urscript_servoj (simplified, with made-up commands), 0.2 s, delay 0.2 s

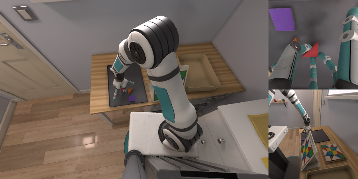R joints -42 34 117 0 29 -4, 404 307 44, 0 0 -100, 70 71 0, 27, tips 0 -22 147, 108 -35 134, 13 18 147, -12 17 147, -108 -35 134. Torso joints 672. Base. Camera 5 192 818, 46 2 -89, 4 -100 0
servoj([-0.7246, 0.5883, 2.0440, 0.0034, 0.5086, -0.0716])
rq_move(212)
set_thumb([0.000, -0.022, 0.147])
set_index([0.108, -0.035, 0.134])
set_middle([0.013, 0.018, 0.147])
set_ring([-0.012, 0.017, 0.147])
set_little([-0.108, -0.035, 0.134])
set_torso([0.672])
set_base([0.000, 0.000, 0.0000])

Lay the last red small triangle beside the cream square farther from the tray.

servoj([-0.5273, 0.5927, 1.9779, 0.0054, 0.5731, -0.5457])
rq_move(218)
set_thumb([0.000, -0.019, 0.147])
set_index([0.109, -0.036, 0.131])
set_middle([0.011, 0.016, 0.147])
set_ring([-0.011, 0.015, 0.147])
set_little([-0.110, -0.036, 0.132])
